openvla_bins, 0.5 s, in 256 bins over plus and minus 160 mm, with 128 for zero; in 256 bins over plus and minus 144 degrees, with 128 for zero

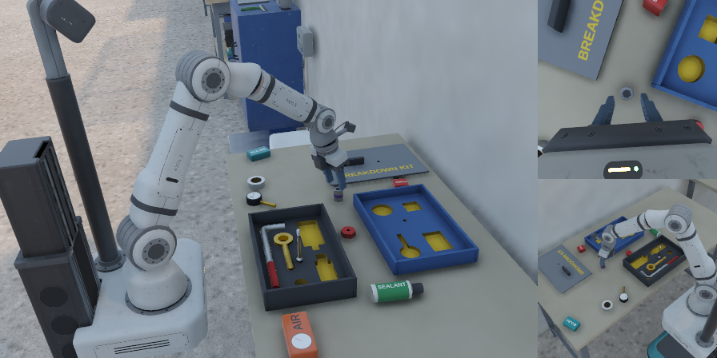R 196 8 1467, 28 76 59, 57 36 -74, 46. Base. Camera 813, -7 -87 -49

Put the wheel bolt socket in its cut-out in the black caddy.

129 129 130 128 128 128 107 128 128 128
